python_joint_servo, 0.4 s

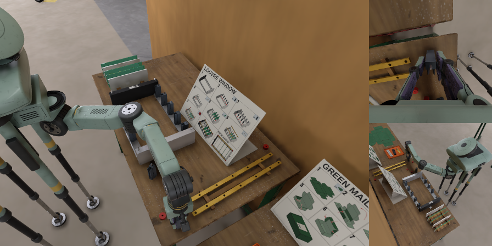R joints 33 102 89 60 80 97 6, 512 -578 71, 0 0 -100, -98 17 0, 27. Torso joints 608. Base. Camera 390 -849 871, 32 61 -72, 88 -47 0
arm.servo_j([0.576, 1.788, 1.546, 1.046, 1.390, 1.701, 0.108])
arm.gripper.move(0.027)
torso.move(0.608)
base.move(0.000, 0.000, 0.000)

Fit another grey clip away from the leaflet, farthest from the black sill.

arm.servo_j([0.573, 1.785, 1.547, 1.049, 1.392, 1.697, 0.108])
arm.gripper.move(0.000)
